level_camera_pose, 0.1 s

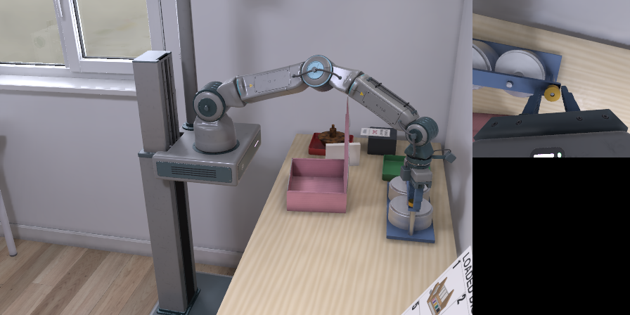R 488 827 1382, 0 100 0, 2 0 -100, 40. Base. Camera 958, -2 43 90, 100 5 0
R622707595500600500502500400040 B500500500

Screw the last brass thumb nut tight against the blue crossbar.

R622707595500600499552499414040
